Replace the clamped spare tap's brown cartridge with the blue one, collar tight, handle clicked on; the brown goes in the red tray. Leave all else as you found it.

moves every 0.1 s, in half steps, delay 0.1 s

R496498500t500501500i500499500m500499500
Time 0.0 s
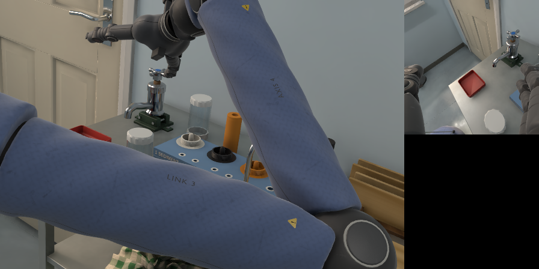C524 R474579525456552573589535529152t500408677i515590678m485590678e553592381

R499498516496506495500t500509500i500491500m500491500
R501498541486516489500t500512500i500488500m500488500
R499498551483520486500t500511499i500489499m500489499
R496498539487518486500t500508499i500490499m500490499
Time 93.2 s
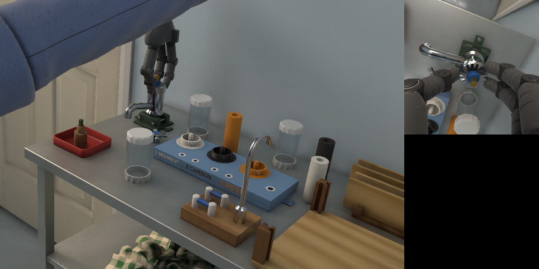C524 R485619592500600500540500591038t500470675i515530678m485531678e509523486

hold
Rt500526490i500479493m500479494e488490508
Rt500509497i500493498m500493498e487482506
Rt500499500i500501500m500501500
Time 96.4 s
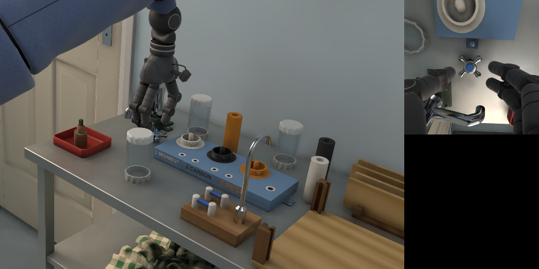C524 R488634563500600500439500421051t500462677i515536678m485536678e515500467

R498498501
hold
hold
R497514497502498499500
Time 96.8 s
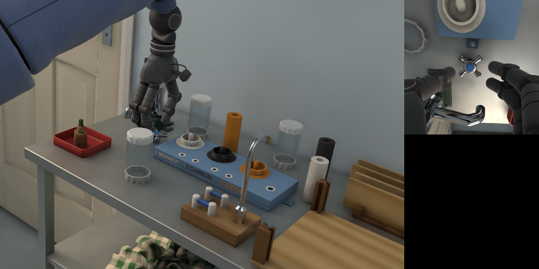C524 R488634563499600500439499421051t500462677i515536678m485536678e515500467

R497532495502496499500e519540507
R497540495e526556508
R497534499500498500500e519548509
R497518499
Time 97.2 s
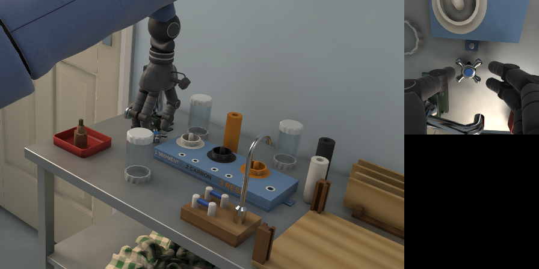C524 R488640563500600500440500420051t500462677i515536678m485536678e518506467

hold
hold
hold
hold
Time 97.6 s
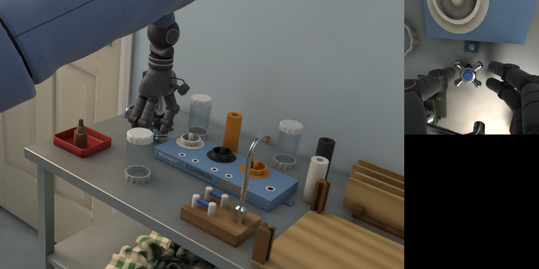C524 R488642563500600500441500420051t500462677i515536678m485536678e519509468

hold
R498498501
R498498501
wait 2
Rt500505500i500495500m500495500
hold
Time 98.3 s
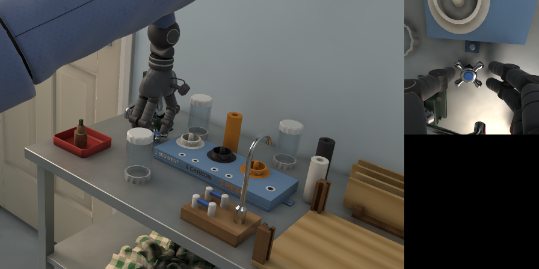C524 R488642563500600500441500420051t500462677i515536678m485536678e519509468

Rt500505500i500495500m500495500
Rt500505500i500495500m500495500
Rt500505500i500495500m500495500
Rt500505500i500495500m500495500
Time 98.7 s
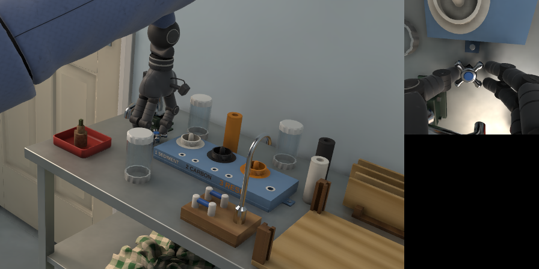C524 R488642563500600500441500420038t500469677i515530678m485529678e519509468

Rt500505500i500495500m500495500
Rt500501500i500499500m500499500
Rt500508497i500494498m500495498
Rt500516494i500489496m500489496
Rt500520492i500485495m500485495
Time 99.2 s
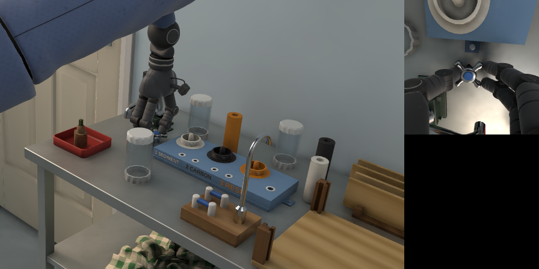C524 R488642563500600500441500420032t500472677i515527678m485527678e519509468

hold
R497486499t500519493m500485496
R497466499500502500500
R496436502500510500500
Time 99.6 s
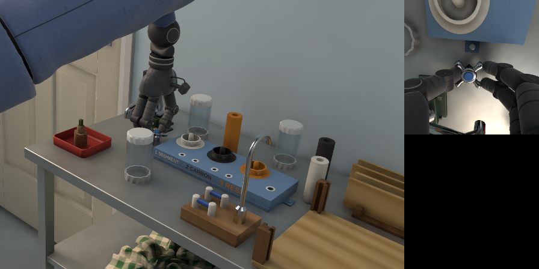C524 R488641563500600500440500420031t500473676i515526678m485526678e519509468

R496406506500524500500
R497390517499538498500e480456494
R493386532497548499500e470458507
R489390547498554501500e462468522
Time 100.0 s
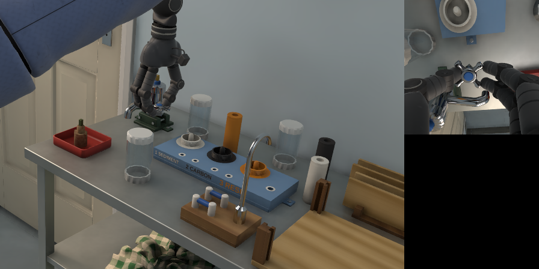C524 R488621565500600501424500434030t500473676i515526678m485526678e517500464

R487400563500558500500e451476538
R485414577500556500500e436480556
R483428592499550498500e414476571
R485456582499538498500e420490570
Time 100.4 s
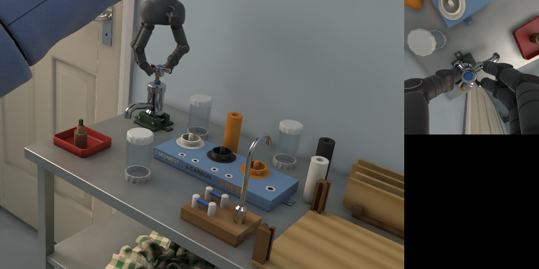C524 R486600580499600500404499471030t500473676i515526678m485526678e506493471

R486490561500522500500
R494522536502510499500
R498540514502504499500
R496536502
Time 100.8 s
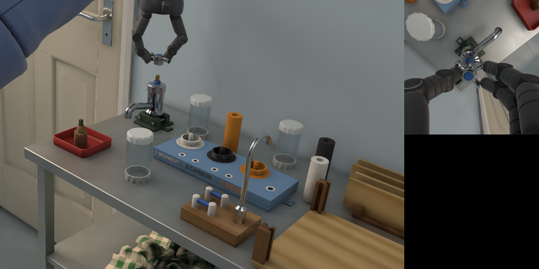C524 R484600592500600500401500487030t500473676i515526678m485526678e495494483

hold
R495500498
hold
hold
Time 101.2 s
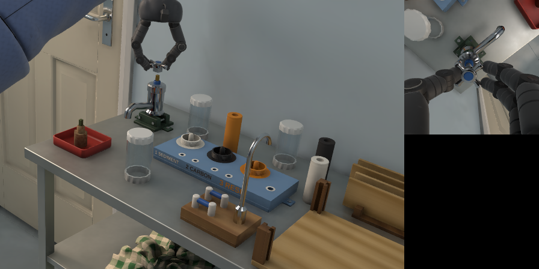C524 R484604592500600500401500487030t500473676i515526678m485526678e496497484

R499508498500502500500
R499520498499506498500
R499524498
R497518499
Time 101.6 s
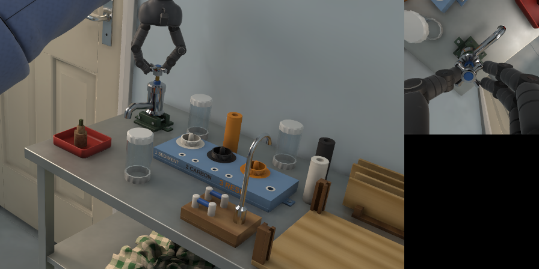C524 R484607592500600500401500489030t500473676i515526678m485526678e497498484

R497510499
hold
hold
Rt500514496i500489497m500489497
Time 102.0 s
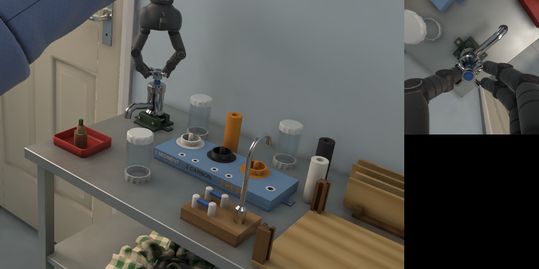C524 R484610592500600500401500489030t500473676i515526678m485526678e498500485

R497498499500498500500t500505499i500496499m500496499
Rt500499500i500501500m500501500
R497494499t500498500i500502500m500502500
R496476500t500497500i500503500m500503500
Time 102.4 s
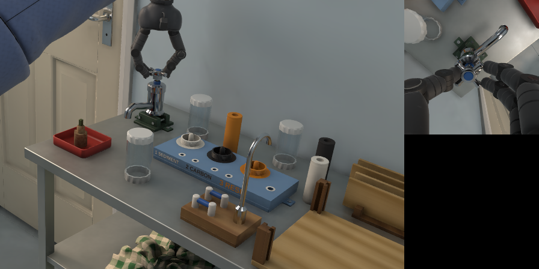C524 R484609592500600500401500488034t500472677i515528678m485528678e498500484

R491456500500502500500t500496500i500504500m500504500
R471458498t500494500i500506500m500506500
R454478495e485488505
R461504496
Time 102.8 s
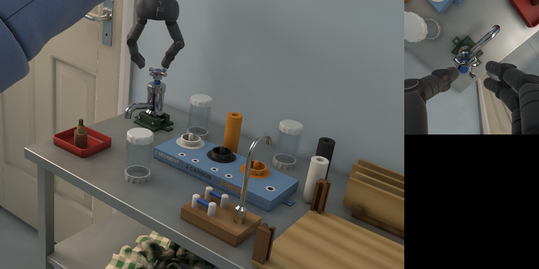C524 R480603592500600500401500489044t500466677i515533678m485533678e496497484

R477522497
R491532500
R495534498
R495534498t500499501
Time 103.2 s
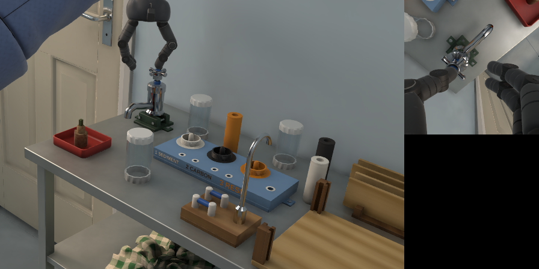C524 R477605592502600500401502490048t500464675i515535678m485535678e495496485

R496528500
R496508500t500500502
R500488500t500499503
R521480502
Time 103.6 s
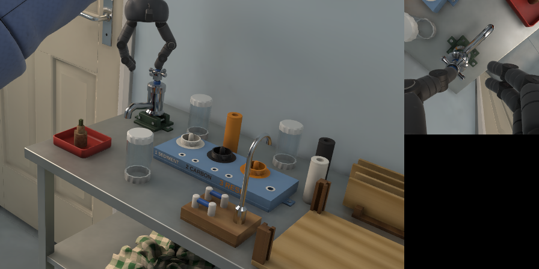C524 R476605592503600500401503489048t500464676i515535678m485535678e494496485

R538480502
R533498500t500500499
R520522500
R506534499e506520508
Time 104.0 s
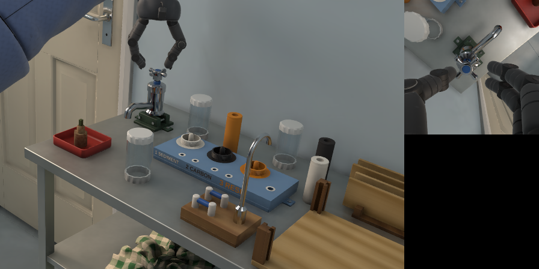C524 R483604592500600500401500489049t500464677i515535678m485535678e496497484

R500530500
R496516500
hold
hold
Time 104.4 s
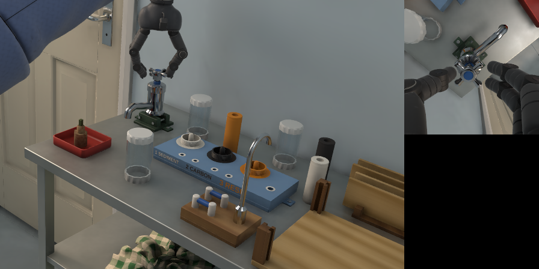C524 R484610592500600500401500489049t500464677i515535678m485535678e497499485

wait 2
Rt500505500i500495500m500495500
hold
Rt500505500i500495500m500495500
Rt500505500i500495500m500495500
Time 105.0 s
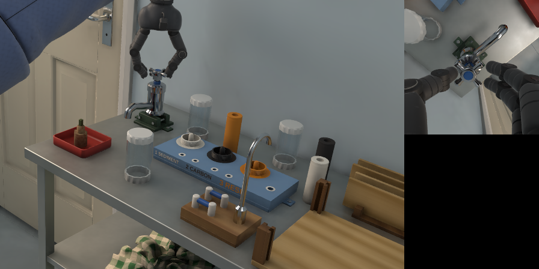C524 R484610592500600500401500489042t500467677i515531678m485531678e497499485

Rt500505500i500495500m500495500
Rt500505500i500495500m500495500
Rt500501500i500499500m500499500
Rt500503499i500498499m500498499
Rt500506497i500496498m500495498
Rt500508497i500494498m500494498
